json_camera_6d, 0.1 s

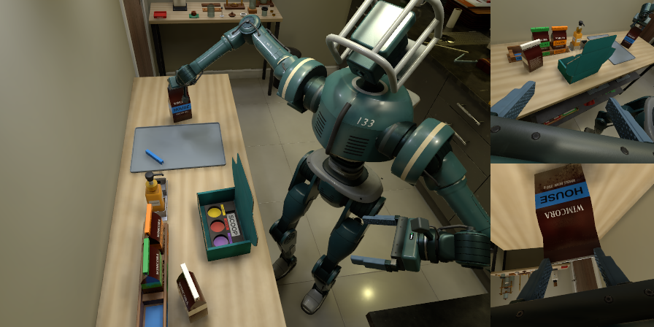R -302 -351 1442, -36 -2 93, -89 31 -34, 66. L 276 177 749, -79 5 61, 45 -62 64, 110. Base. Camera 997, 5 -70 -72
{"right": {"position": [-0.302, -0.351, 1.442], "rotation": [0.284, 0.950, 0.129, -0.889, 0.311, -0.337], "gripper": 0.066}, "left": {"position": [0.276, 0.177, 0.749], "rotation": [-0.412, -0.780, -0.471, 0.454, -0.624, 0.636], "gripper": 0.110}, "base": [0.000, 0.000, 0.000]}

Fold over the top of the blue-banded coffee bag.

{"right": {"position": [-0.310, -0.363, 1.454], "rotation": [0.286, 0.950, 0.121, -0.889, 0.311, -0.337], "gripper": 0.066}, "left": {"position": [0.276, 0.177, 0.749], "rotation": [-0.412, -0.780, -0.471, 0.454, -0.624, 0.636], "gripper": 0.110}, "base": [0.000, 0.000, 0.000]}
